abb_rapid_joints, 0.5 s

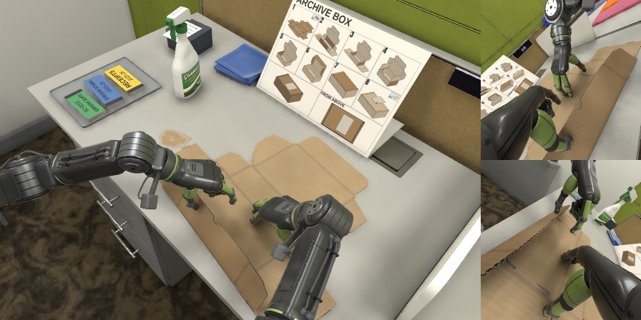R joints 69 12 -50 42 86 -81 -70, 609 -75 15, 2 3 -100, 3 100 3, 96, tips 16 -11 123, 21 105 125, 4 107 125, -13 107 122, -28 104 102. L joints 51 27 -46 102 45 -70 15, 548 55 62, 14 -10 -98, -78 59 -18, 46, tips 12 -6 123, 15 -89 124, 6 -44 74, -10 -40 66, -21 -39 60. Torso joints 281. Base. Camera 254 -336 781, 45 47 -76, 73 -69 1
T_ROB_R: MoveAbsJ [69.3,12.1,-50.0,41.6,85.7,-80.7,-69.6], vmax, fine, tool0;
T_ROB_R: g_MoveTo 96.0;
T_ROB_R: Set_thumb [15.6,-11.1,122.6];
T_ROB_R: Set_index [21.4,104.5,124.6];
T_ROB_R: Set_middle [4.0,107.2,125.4];
T_ROB_R: Set_ring [-12.6,106.7,121.6];
T_ROB_R: Set_little [-28.1,104.4,102.2];
T_ROB_L: MoveAbsJ [50.8,27.3,-45.8,101.6,45.0,-70.4,14.9], vmax, fine, tool0;
T_ROB_L: g_MoveTo 45.9;
T_ROB_L: Set_thumb [12.2,-5.6,122.7];
T_ROB_L: Set_index [15.1,-89.3,124.2];
T_ROB_L: Set_middle [6.3,-43.5,74.2];
T_ROB_L: Set_ring [-9.6,-40.4,66.0];
T_ROB_L: Set_little [-21.2,-39.1,59.7];
Set_torso [280.8];
Set_base [0.0,0.0,0.0];

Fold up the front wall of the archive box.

T_ROB_R: MoveAbsJ [69.3,11.1,-51.6,39.8,84.2,-81.0,-69.6], vmax, fine, tool0;
T_ROB_R: g_MoveTo 86.7;
T_ROB_R: Set_thumb [15.8,-7.0,123.6];
T_ROB_R: Set_index [21.1,105.6,124.3];
T_ROB_R: Set_middle [4.9,96.1,128.4];
T_ROB_L: MoveAbsJ [48.7,34.4,-42.1,119.0,47.3,-79.3,23.1], vmax, fine, tool0;
T_ROB_L: g_MoveTo 43.8;
T_ROB_L: Set_thumb [14.4,-7.3,123.7];
T_ROB_L: Set_index [15.1,-85.8,122.2];
T_ROB_L: Set_middle [6.3,-43.7,74.7];
T_ROB_L: Set_ring [-9.7,-40.4,66.0];
T_ROB_L: Set_little [-20.6,-39.1,59.3];
